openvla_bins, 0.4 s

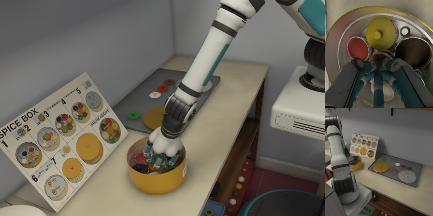R -16 175 945, -26 70 66, 38 71 -60, 8, tips 0 -14 147, 10 -5 146, 6 9 144, -7 9 145, -14 -5 146. Base. Camera 708, -9 -84 -53

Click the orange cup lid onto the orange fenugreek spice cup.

127 120 122 128 128 128 17 128 121 131 135 125 132 132 134 132 123 135 132 120 126 132 128 128 128
